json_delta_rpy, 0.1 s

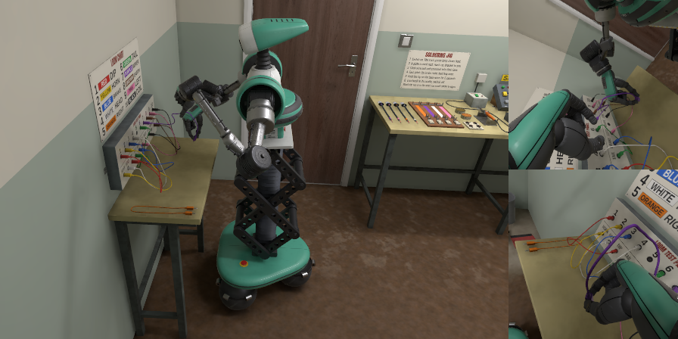R 316 107 997, -9 15 -98, 79 61 2, 0, tips 15 38 124, 16 59 125, 7 45 62, -10 43 56, -22 42 51. L 329 256 1175, 42 -22 -88, 6 97 -22, 10, tips 15 -29 124, 15 -65 125, 6 -43 74, -10 -40 66, -21 -39 60. Base. Camera 35 1625 1768, 1 -85 -52, -100 -3 4

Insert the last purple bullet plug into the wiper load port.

{"right": {"position": {"x": 4.2, "y": -8.7, "z": 3.5}, "rotation": {"roll": -1.9, "pitch": -1.9, "yaw": 3.4}}}
